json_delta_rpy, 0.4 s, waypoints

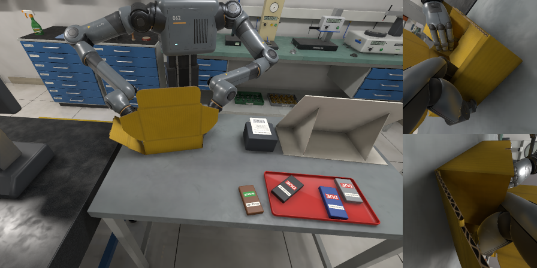R 492 -289 29, 77 -6 -63, 8 100 0, 0, tips 16 39 123, 24 53 125, 6 51 123, -13 49 121. L 506 -59 27, 29 -4 -96, 13 99 -1, 4, tips 16 -40 120, 25 -60 123, 6 -61 122, -14 -61 120. Base. Camera 1089 -255 584, -71 24 -66, 30 95 3

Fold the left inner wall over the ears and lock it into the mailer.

{"right": {"position": {"x": -0.7, "y": -2.1, "z": -3.3}, "rotation": {"roll": 0.0, "pitch": 1.4, "yaw": 0.0}, "thumb": {"thumb_x": -0.7, "thumb_y": 0.0, "thumb_z": 0.0}, "index": {"index_x": 0.0, "index_y": -1.0, "index_z": 0.0}, "middle": {"middle_x": 0.0, "middle_y": -1.0, "middle_z": 0.0}, "ring": {"ring_x": 0.0, "ring_y": -0.9, "ring_z": 0.0}}, "left": {"position": {"x": 0.9, "y": -3.6, "z": -7.6}, "rotation": {"roll": -0.3, "pitch": -6.0, "yaw": 0.0}, "grip": 0.00, "thumb": {"thumb_x": 5.1, "thumb_y": -23.1, "thumb_z": -11.0}, "index": {"index_x": -0.9, "index_y": 10.4, "index_z": -3.7}, "middle": {"middle_x": 0.0, "middle_y": 4.0, "middle_z": -1.0}, "ring": {"ring_x": 0.0, "ring_y": 3.0, "ring_z": -1.0}}}
